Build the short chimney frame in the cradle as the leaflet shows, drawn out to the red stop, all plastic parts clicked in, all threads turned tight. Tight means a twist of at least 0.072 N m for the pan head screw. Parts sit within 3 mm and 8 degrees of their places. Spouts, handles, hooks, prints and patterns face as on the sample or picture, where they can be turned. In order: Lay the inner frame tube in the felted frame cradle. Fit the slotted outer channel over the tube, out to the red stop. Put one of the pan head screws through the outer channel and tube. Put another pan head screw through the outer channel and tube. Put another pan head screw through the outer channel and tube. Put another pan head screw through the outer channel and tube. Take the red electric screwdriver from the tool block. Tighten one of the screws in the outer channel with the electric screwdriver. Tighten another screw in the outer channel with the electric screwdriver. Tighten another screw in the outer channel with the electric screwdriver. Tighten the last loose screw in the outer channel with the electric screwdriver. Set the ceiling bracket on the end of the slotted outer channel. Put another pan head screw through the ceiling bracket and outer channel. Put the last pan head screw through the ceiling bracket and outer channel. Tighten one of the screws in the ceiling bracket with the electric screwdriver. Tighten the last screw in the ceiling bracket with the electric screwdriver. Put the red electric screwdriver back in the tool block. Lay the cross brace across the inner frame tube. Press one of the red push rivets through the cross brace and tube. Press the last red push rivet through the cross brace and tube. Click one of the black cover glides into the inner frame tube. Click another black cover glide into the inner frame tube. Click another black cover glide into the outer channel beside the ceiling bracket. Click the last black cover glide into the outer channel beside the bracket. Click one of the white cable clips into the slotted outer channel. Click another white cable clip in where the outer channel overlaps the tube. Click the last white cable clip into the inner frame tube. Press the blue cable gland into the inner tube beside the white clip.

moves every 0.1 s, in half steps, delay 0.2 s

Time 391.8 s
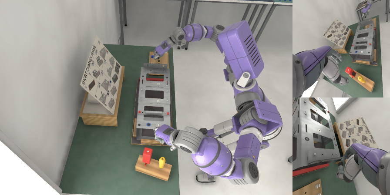C551 R524744530470593524424493435005t518532606i518560608m506545564r490542557e624712561 L525703354500600500564500423060t515491624i524416625m506416625r490460566e595699321

R477484396e438490482
R481498395500498500500e435490476
R481510395e431498471
R481518395500496500500e430498465
R481520395e432502463
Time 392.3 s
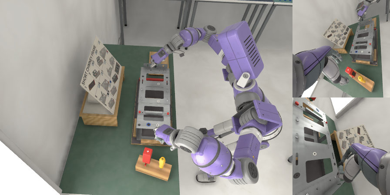C551 R518741502470592524424493435005t518532606i518560608m506545564r490542557e605710555 L525703354500600500564500423060t515491624i524416625m506416625r490460566e595699321

R481522395e429502455
R480522400500498500500e428504447
R476512398e430502441
R475516396e429502431
R475514396e434502426
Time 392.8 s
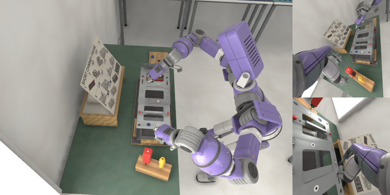C551 R512746473470592523426492433005t518532606i518560608m506545564r490542557e585710541 L525703354500600500564500423060t515491624i524416625m506416625r490460566e595699321

R473510396e437500418
R472508400e445502417
R472508398e451502413
R471508396e456502406
R472510398e464504405
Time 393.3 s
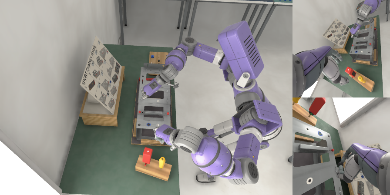C551 R504749441470593523426493433005t518532606i518560608m506545564r490542557e568710518 L525703354500600500564500423060t515491624i524416625m506416625r490460566e595699321

R471514396e472506404
R472520402e478510402
R473528410e487514407
R479534430
R488536459
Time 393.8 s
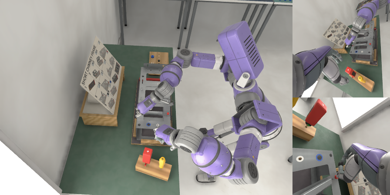C551 R497754417470593523426493433005t518532606i518560608m506545564r490542557e561712490 L525703354500600500564500423060t515491624i524416625m506416625r490460566e595699321

R494530481
hold
R500502500
hold
hold
